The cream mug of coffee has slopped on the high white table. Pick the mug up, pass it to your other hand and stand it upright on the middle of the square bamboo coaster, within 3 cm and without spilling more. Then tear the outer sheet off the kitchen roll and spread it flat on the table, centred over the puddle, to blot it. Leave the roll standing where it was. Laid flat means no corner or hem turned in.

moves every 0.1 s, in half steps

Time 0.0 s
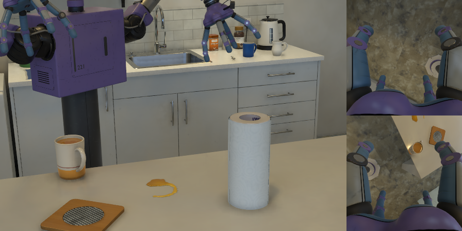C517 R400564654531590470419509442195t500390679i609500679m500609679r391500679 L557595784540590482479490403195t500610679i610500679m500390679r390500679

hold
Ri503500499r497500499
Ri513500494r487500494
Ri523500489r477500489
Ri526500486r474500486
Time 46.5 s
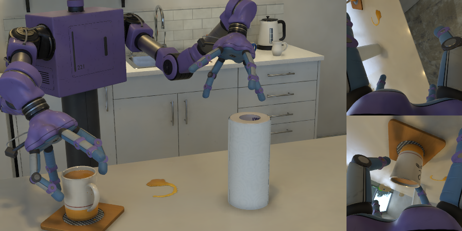C517 R443628540551581472570479568101t500439679i645500658m500560679r354500658 L541606659480584450442531575187t500603679i646500658m500397680r355500658

R487480506t500503499m500496499 L501500496497494505500t500488500
R480466512t500510498i496500504m500485497r504500504 L503502491495490509500t500494500m500511500
R472456517t500501500i501500500m500499500r499500500 L504502489494486511500t500495500m500512500
R467446520 L504502485492482515500t500495500m500513500
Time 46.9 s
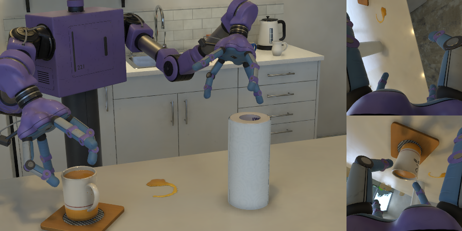C517 R438620542551581471570480568087t500445678i645500659m500552678r355500659 L542606656478581445433529569162t500593679i646500658m500411679r354500657

R471442519500498498500 L505502483491480518500t500494500m500512500
R489448518497496496500 L505502483491478518500t500493500m500512500
R514460514495492493500 L505502483491478518500t500492500m500512500
R546472510492488489500m500501500 L505502481489478518500t500492500m500512500
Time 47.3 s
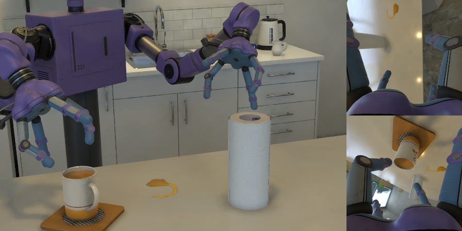C517 R438610546556578471567479572094t500443679i645500659m500557679r355500658 L543606652477574437420523555139t500584679i646500658m500425679r354500657

R572480508489486484500 L505504481489478518500t500492500m500512500
R592488505487484482500 L505502483489476518500t500492500m500512500
R598494504483482481500 L505502483489476518500t500492500m500512500
R602494505482482479500 L505502481489478518500t500491500m500512500
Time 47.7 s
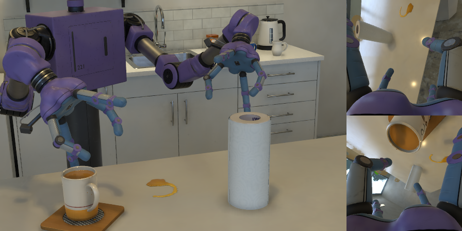C517 R458607547569567471554480582095t500443679i645500659m500557679r355500658 L544607648480566427409514539115t500574679i646500658m500439679r354500657

R601494507482484479500 L505502481491478518500t500489500m500512500
R601494509480484479500 L505502481491478518500t500488500m500512500
R603494511480486479500 L505502483489478518500t500488500m500512500
R603496511482488479500 L503502483489478518500t500488500m500512500
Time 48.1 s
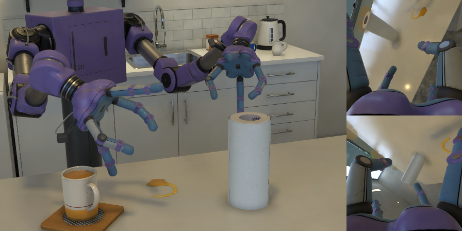C517 R481605549581552472541484590095t500443679i645500659m500557679r355500658 L545607644483558420403503522087t500560679i646500658m500453679r354500657

R602494513480488479500 L503502481489476518500t500488500m500512500
R600494514480488479500 L503502481489476518500t500487500m500512500
R598494514481490481500 L503502481489478518500t500487500m500512500
R592496515483492483500 L505502481489478518500t500487500m500505500
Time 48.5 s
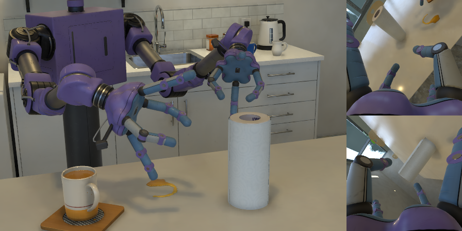C517 R503604553590536474531491595095t500443679i645500659m500557679r355500658 L546607639490550414401490506057t500543679i646500658m500467679r354500657

R582496517483494483500 L505502481491476518500t500487500m500506500
R570494517485496484500 L503502481490478516500t500487500
R559496514488498488500 L501502484490480514500t500495497i499500501m500511496r501500502
R548498510490498491500 L502500488492482513500t500496500i500500499m500502500r499500500
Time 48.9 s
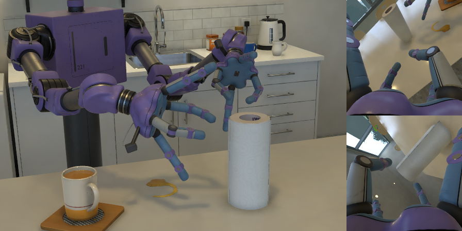C517 R517602556594524474527498596095t500443679i645500659m500557679r355500658 L547607635499543410403478491037t500531678i646500658m500474678r354500658

R534498508493498493500 L502500489494486511500t500498500i500500499
R521498507 L501502492495492507500i501500499
R513500504498500498500 L499502496498496502500
Lm500499500
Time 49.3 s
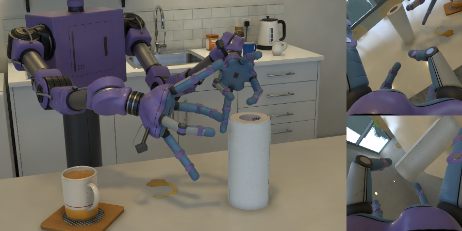C517 R522602557594521474526500597095t500443679i645500659m500557679r355500658 L547607634502541409405473486037t500529679i647500657m500472679r355500659

hold
hold
R504502501t500494500m500506500
R511502502500500498500
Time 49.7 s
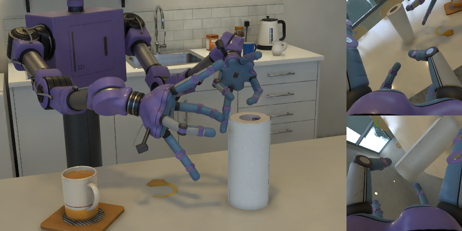C517 R522602557594521474526500597100t500440679i645500659m500560679r355500658 L547607634502541409405474486037t500529679i646500657m500472679r355500659

R521502503500498498500
R529504503500498498500t500498500m500503500
R534502507
R532504507500500498500
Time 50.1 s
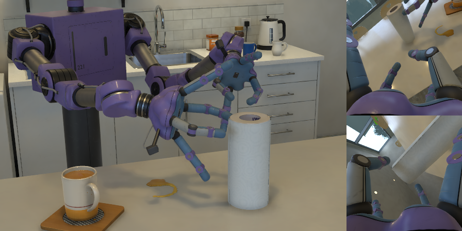C517 R528603559595519475525500597107t500437679i645500659m500564679r355500658 L548607634502541409405474486037t500529679i646500657m500472679r355500659

R529500505
R528500508500502500500
R528500508500504500500
R525502506500504500500
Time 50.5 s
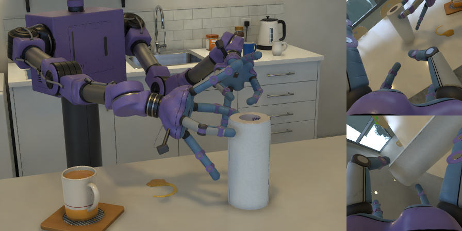C517 R534603560595518474526500596107t500437679i645500659m500564679r355500658 L547607634502541409405474486037t500529679i646500657m500472679r355500659

R523500506500504500500
R521498507
R515500504500502502500
R508498501
